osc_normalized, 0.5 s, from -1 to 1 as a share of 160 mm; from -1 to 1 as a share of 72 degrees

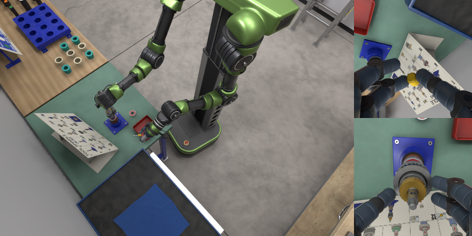R 620 -87 1052, 0 0 -100, -34 94 0, 43, tips 0 -30 146, 12 30 147, -12 30 147. L 525 183 1131, 51 -27 -82, 75 61 26, 12, tips 0 12 146, 12 -24 147, -12 -11 147. Base. Camera 592 595 2257, -23 -33 -92, -86 51 3

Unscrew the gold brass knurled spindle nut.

[0.000, -0.001, 0.002, -0.001, -0.001, -0.003, 0.47, 0.000, 0.030, 0.000, 0.000, -0.034, 0.000, 0.000, -0.033, 0.000, 0.000, 0.000, 0.000, 0.000, 0.000, 0.000, 1.00, 0.000, 0.000, 0.000, 0.000, 0.000, 0.000, 0.000, 0.000, 0.000, 0.000, 0.000, 0.000]
